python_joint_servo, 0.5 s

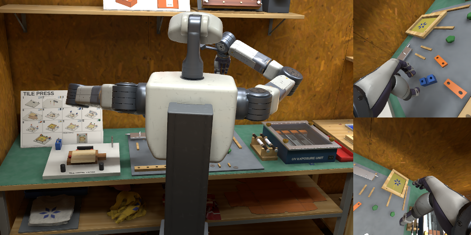R joints 91 33 -67 97 -119 94 -123, 612 -125 405, 0 0 -100, 100 0 0, 96, tips 15 -12 123, 21 106 124, 4 106 125, -13 107 122, -28 104 102. L joints 72 48 -98 114 33 -60 73, 525 148 103, 0 0 -100, -98 19 0, 38, tips 15 -20 124, 24 -73 125, 7 -73 125, -10 -40 66, -22 -39 60. Torso joints 822. Base. Camera -1159 2 869, 93 3 -36, 5 -100 4
right.servo_j([1.584, 0.584, -1.171, 1.698, -2.082, 1.647, -2.154])
right.gripper.move(0.096)
right.move_thumb(0.015, -0.012, 0.123)
right.move_index(0.021, 0.106, 0.124)
right.move_middle(0.004, 0.106, 0.125)
right.move_ring(-0.013, 0.107, 0.122)
right.move_little(-0.028, 0.104, 0.102)
left.servo_j([1.255, 0.839, -1.716, 1.990, 0.575, -1.044, 1.272])
left.gripper.move(0.038)
left.move_thumb(0.015, -0.020, 0.124)
left.move_index(0.024, -0.073, 0.125)
left.move_middle(0.007, -0.073, 0.125)
left.move_ring(-0.010, -0.040, 0.066)
left.move_little(-0.022, -0.039, 0.060)
torso.move(0.822)
base.move(0.000, 0.000, 0.000)

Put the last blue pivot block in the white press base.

right.servo_j([1.583, 0.585, -1.170, 1.699, -2.081, 1.647, -2.155])
left.servo_j([1.223, 0.776, -1.768, 1.902, 0.553, -0.896, 1.166])
left.move_little(-0.021, -0.039, 0.060)
